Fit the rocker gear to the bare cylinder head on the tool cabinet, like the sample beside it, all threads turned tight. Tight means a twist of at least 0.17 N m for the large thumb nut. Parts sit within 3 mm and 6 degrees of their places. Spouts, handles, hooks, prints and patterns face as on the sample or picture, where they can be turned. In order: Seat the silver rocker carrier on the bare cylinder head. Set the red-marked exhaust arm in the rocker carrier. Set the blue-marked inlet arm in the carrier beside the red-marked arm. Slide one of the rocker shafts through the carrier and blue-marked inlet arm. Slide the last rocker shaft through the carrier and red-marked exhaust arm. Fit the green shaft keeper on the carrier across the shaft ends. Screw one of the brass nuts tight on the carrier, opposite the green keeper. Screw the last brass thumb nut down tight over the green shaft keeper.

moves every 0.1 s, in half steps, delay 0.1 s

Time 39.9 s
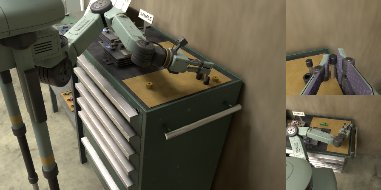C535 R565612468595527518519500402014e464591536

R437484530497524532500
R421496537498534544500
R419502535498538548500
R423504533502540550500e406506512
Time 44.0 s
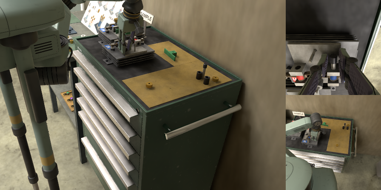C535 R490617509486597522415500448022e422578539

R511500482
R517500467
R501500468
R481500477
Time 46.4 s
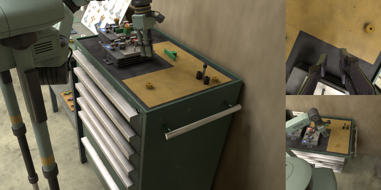C535 R515615496523596486449500414025e425583541

R575506475480454449500
R573506477484454449500
R575506477488454446500e482494497
R573506477494456446500e514504503
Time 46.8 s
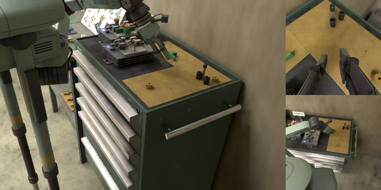C535 R534616490565575492487501401025e419586542

R573506475498456446500e550498502
R577506473502456448500e590492500
R581504471506458450500e644518498
R585504469510460450500e676528485
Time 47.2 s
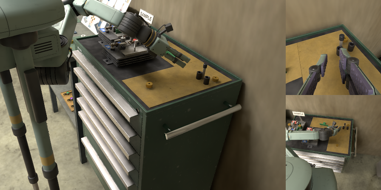C535 R549618486585551514515501401025e429585542

R571502471508468460500
R551498476507478472500
R526498489505488486500
R508500496
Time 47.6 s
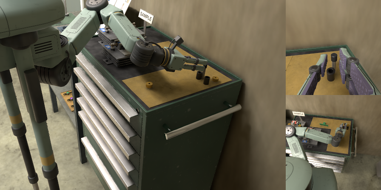C535 R562618480590527534536500407025e460589537

R500500500
hold
R500502500
R508506504
R516512509
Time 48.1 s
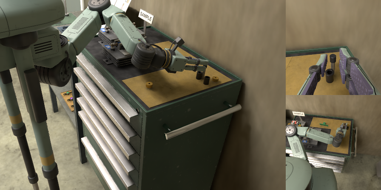C535 R563618480590526535537500407025e463589536

R518514509
R514514505
R508508502
hold
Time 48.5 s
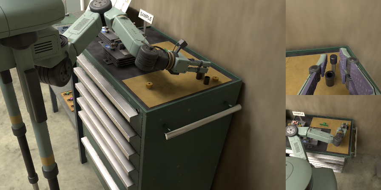C535 R566621482590526535537500407025e464591536

hold
R500500500500500500482
hold
hold
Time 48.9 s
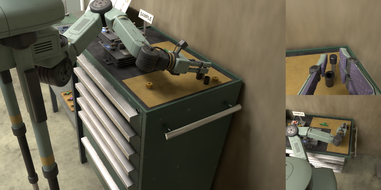C535 R567621482590526535537500407022e464592536

hold
hold
hold
hold
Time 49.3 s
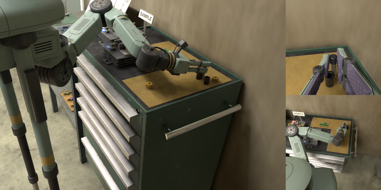C535 R567621482590526535537500407014e464592536

hold
R500498500
R500484500
R500466500e490478496
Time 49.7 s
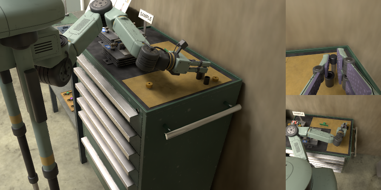C535 R567621482590526535537500407014e464592536

R498452500e486472497
R496450502500502502500e478476501
R474466513495514516500e437504526
R449486528489530532500e394540548
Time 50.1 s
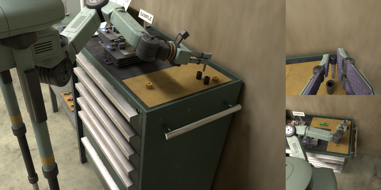C535 R566612482590529534535501406014e461587536

R437496534490540542500e374536545
R437500532492546548500e387518526
R441502526494546550500e420510513
R443502524498546550500e462506503
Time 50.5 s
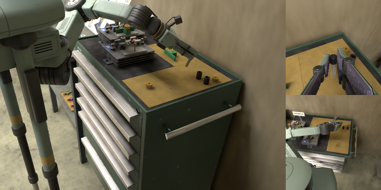C535 R553611489581559505506501400014e438592544

R447504524504544550500e492504502
R449506524508544550500
R447506524512546550500
R447504526516546549500
